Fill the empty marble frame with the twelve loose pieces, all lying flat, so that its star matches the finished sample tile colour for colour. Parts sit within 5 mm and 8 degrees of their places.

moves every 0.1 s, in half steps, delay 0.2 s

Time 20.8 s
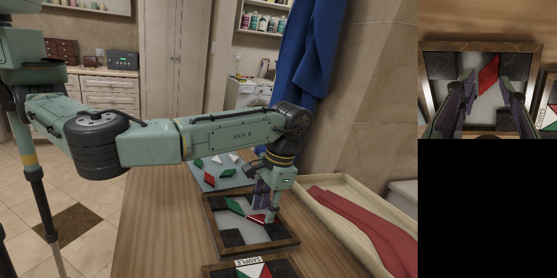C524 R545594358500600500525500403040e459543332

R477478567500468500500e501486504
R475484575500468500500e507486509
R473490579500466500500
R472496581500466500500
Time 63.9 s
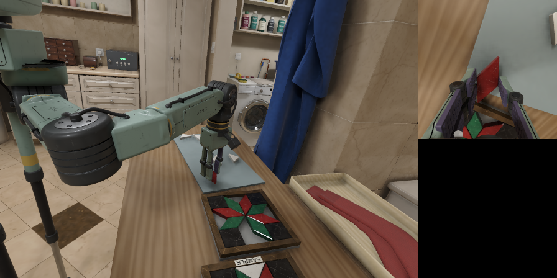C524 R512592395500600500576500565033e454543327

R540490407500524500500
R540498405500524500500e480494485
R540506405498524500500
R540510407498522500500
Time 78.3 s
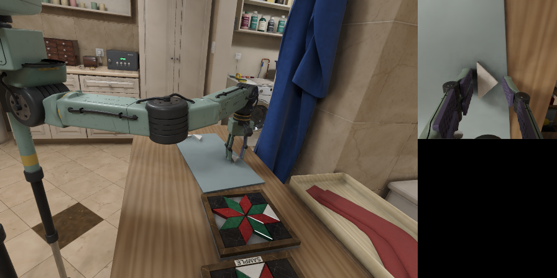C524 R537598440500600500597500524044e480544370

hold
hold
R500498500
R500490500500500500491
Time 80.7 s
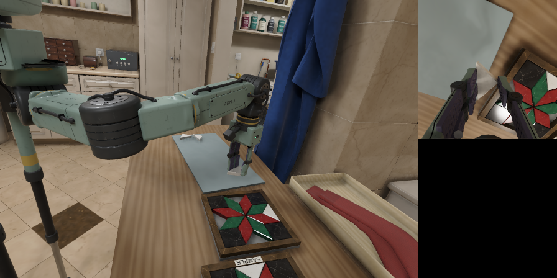C524 R532586393500600500564500424031e463537338

R495514444498538500500
R496516453500538500500
R496520461500536500500
R496522473500526500500
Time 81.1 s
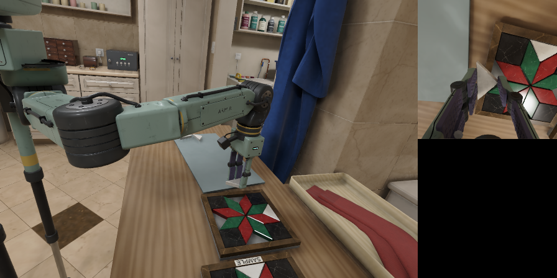C524 R531589381500600500540500408031e457537331

R498520486500516500500
R499512496
hold
hold
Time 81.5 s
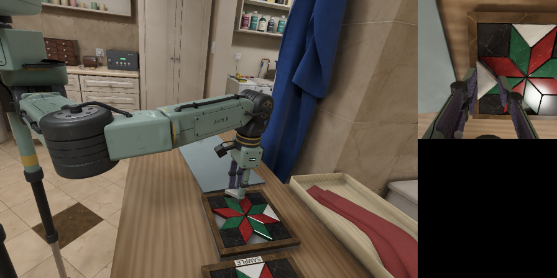C524 R530593376500600500523500403031e454540328

R500504500
R500508500
R500510500
R500510500
R500510500
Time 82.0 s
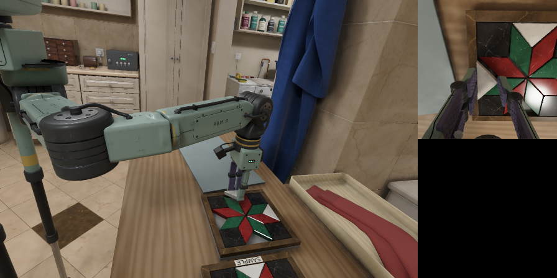C524 R530595376500600500523500403031e454541327

R500508500
R500506500
hold
hold
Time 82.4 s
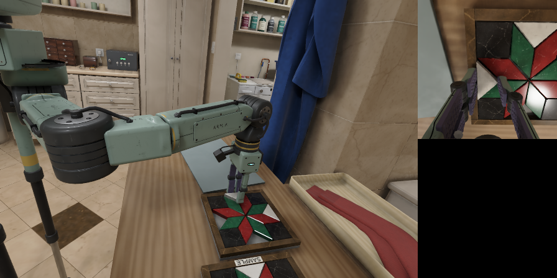C524 R530597376500600500524500403031e454542327

hold
R500500500500500500510
R500500500500500500504
R500496500
R500490500
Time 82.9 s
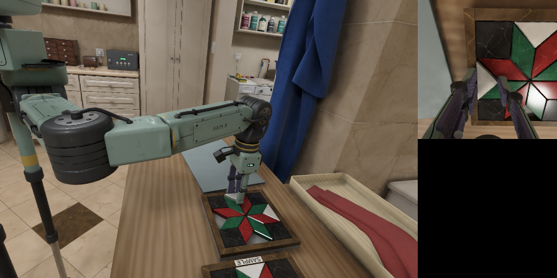C524 R530597376500600500524500403032e454542327

R497480506500500500511e500480502
R493472517500498500500e501476504
R484470538500494500500
R473474562500492500500
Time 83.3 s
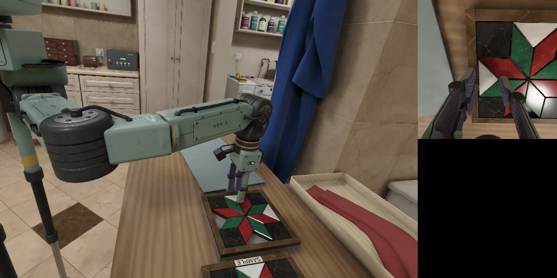C524 R530595376500600500523500403036e454541327

R464480583500490500500
R458484592500490500500e522490524
R458490594500490500500e524484528
R455496598500490502500e531492536
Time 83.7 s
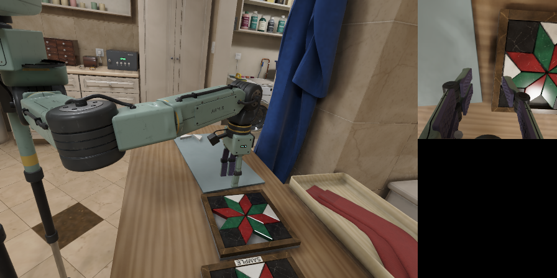C524 R524589389501600500529500404047e456538330

R455500598500490502500e534498540
R457500600502490500500e533494544
R458500596502490500500e533496546
R455500598500490500500e536494555
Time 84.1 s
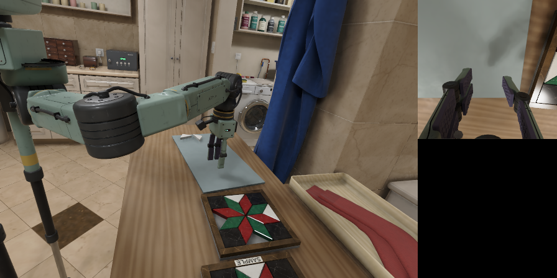C524 R516588408500600499535499406047e463536337

R457500598500490500500e535492559
R455500600502490502500e534496562
R458498596502490500500e532498564
R458500596502490500500e531500570
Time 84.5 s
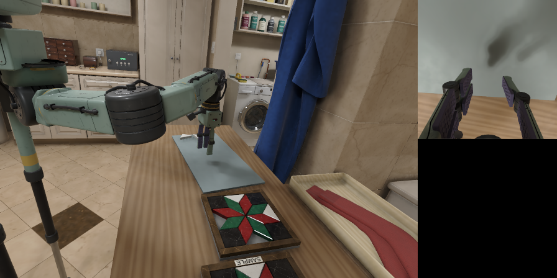C524 R505588432501600499543499410047e470534349

R455502598500490500500e530498578
R457504598500490500500e525496579
R457504598502490500500e522500585
R456506596502490500500e518504586
